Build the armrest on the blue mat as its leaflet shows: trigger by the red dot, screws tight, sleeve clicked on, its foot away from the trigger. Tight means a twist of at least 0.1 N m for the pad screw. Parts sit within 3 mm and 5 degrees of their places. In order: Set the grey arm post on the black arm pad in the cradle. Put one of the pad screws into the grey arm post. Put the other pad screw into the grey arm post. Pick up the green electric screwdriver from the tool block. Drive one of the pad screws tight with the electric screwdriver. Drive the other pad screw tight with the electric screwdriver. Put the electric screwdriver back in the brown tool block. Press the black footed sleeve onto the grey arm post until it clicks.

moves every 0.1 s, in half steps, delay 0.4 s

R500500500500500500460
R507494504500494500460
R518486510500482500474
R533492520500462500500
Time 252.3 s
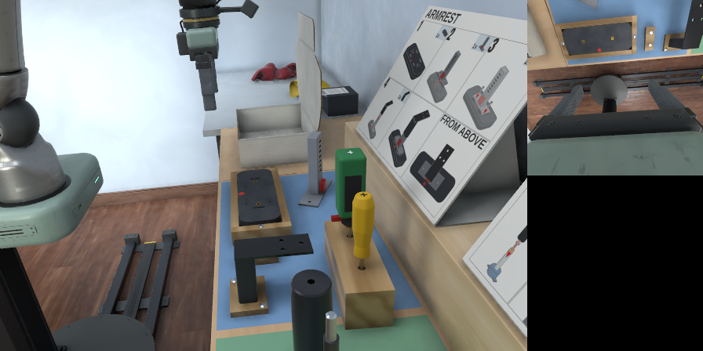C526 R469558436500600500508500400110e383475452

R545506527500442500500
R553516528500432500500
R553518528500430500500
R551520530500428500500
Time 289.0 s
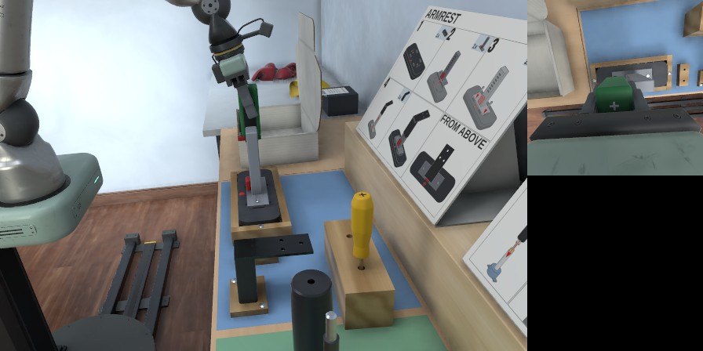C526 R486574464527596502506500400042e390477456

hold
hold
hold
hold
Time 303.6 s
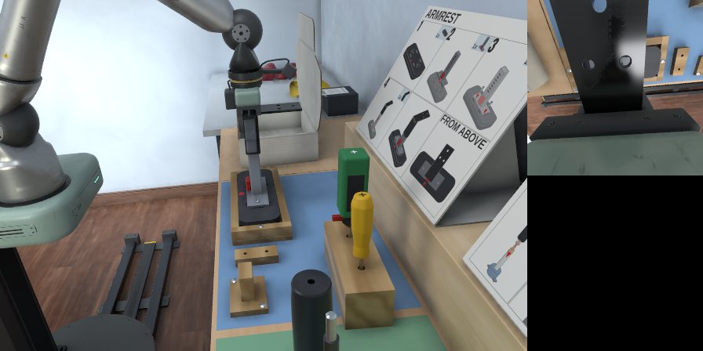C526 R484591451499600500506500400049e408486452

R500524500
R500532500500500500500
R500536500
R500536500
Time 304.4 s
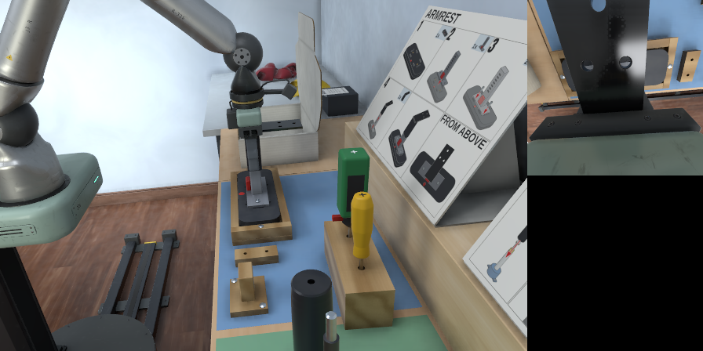C526 R484598451500600500506500400049e411488452

R498496500
R498490500
R500488500
hold
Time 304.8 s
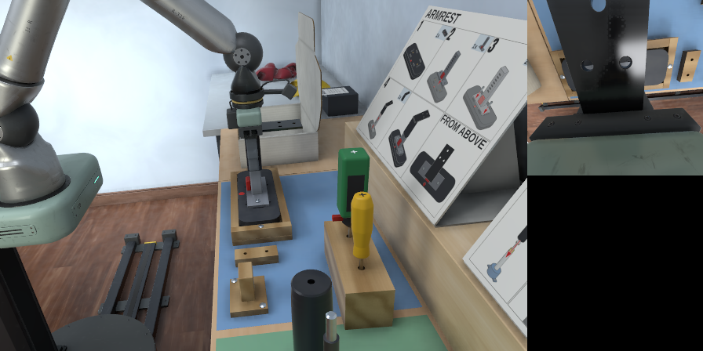C526 R484598451500600500506500400049e410488452

hold
hold
R498500500
R498506500500500500527
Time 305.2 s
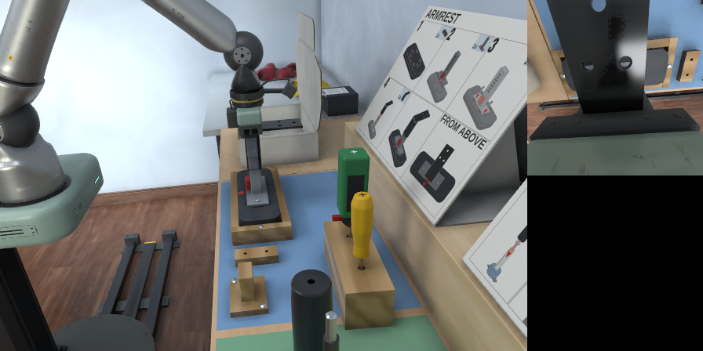C526 R484598451500600500506500400049e410487452

R500506500
hold
hold
R498498500
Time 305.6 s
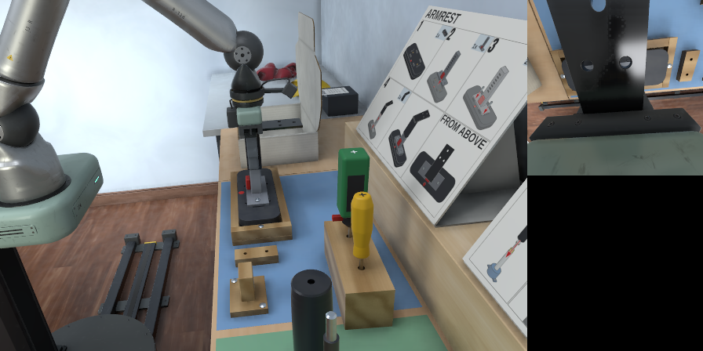C526 R484598451500600500507500400057e411488452

R498486500
R498470500
R490450500
R482432500
R467424499
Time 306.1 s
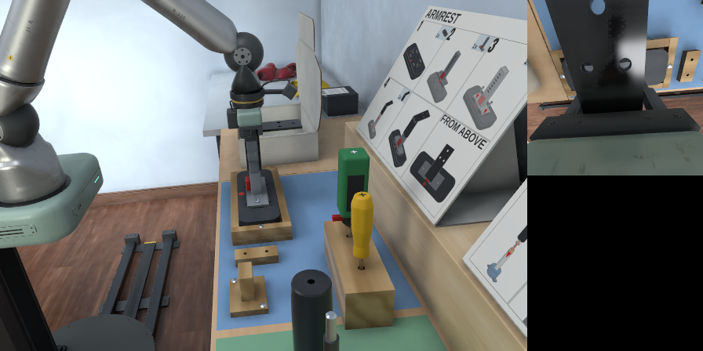C526 R484598451499600500506500400076e410487452

R455426498
R446434496
R446448496
R456464496
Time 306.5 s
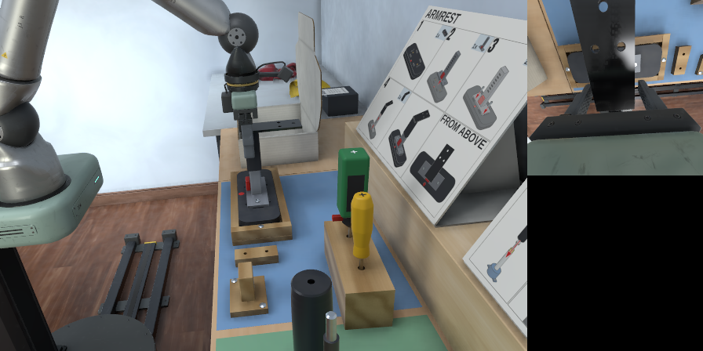C526 R481585451500600500506500400076e400481452

R470478497
R486490499
hold
hold
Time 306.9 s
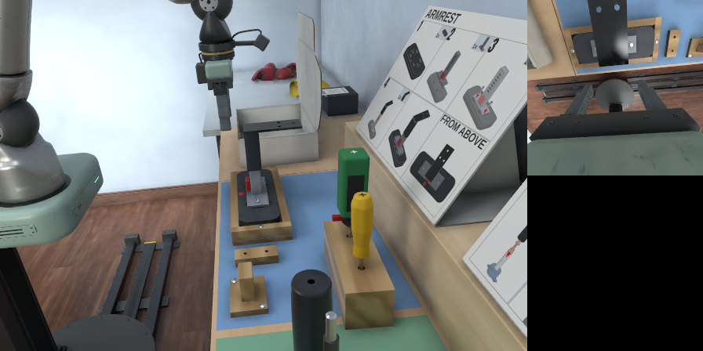C526 R470572450500600500506500400076e386476453

hold
hold
hold
hold
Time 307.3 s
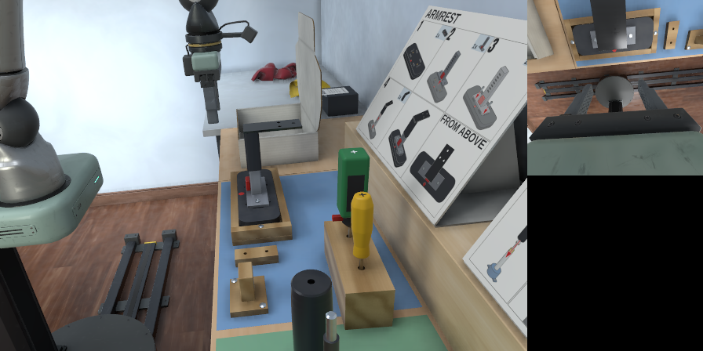C526 R467570450500600500506500400076e384475453

hold
hold
hold
hold
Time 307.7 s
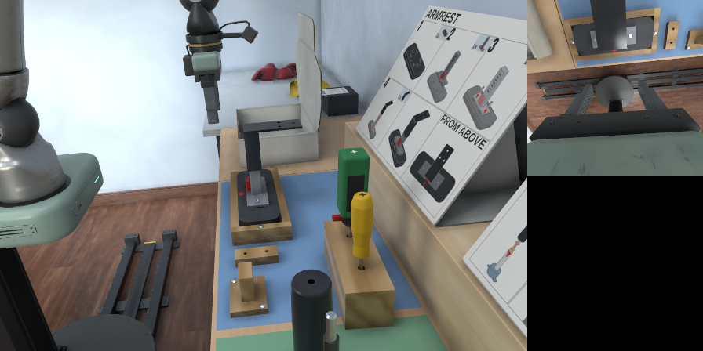C526 R467570450500600500506500400076e384475453

hold
hold
hold
hold
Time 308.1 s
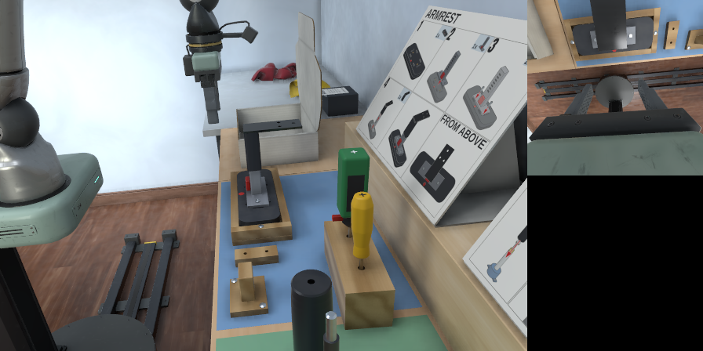C526 R467570450500600500506500400076e384475453

done
